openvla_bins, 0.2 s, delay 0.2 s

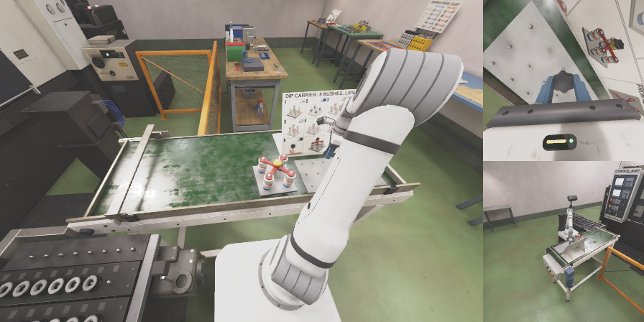R 397 -36 736, 0 67 74, 41 -68 61, 35. Base. Head -6 48. Camera 597, 0 -67 -74

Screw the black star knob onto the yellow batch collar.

128 127 128 128 128 128 0 128 128 128 128 128
